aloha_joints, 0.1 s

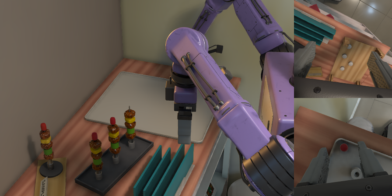R joints 146 39 -34 103 -30 -63 -11, 245 -590 60, -52 -15 -84, -29 96 0, 53. L joints 152 49 70 116 94 124 -159, 342 164 402, 0 0 -100, 0 100 0, 94. Torso joints 819. Base. Camera 313 1070 1089, 11 -82 -56, -99 -11 -3
[2.649, 0.862, 1.220, 2.027, 1.639, 2.157, -2.782, 1.00, 2.541, 0.682, -0.590, 1.795, -0.521, -1.107, -0.186, 0.56, 0.819, 0.000, 0.000, 0.000]

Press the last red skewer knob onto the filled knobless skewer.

[2.650, 0.863, 1.219, 2.027, 1.638, 2.158, -2.782, 1.00, 2.539, 0.687, -0.594, 1.793, -0.519, -1.100, -0.183, 0.56, 0.819, 0.000, 0.000, 0.000]
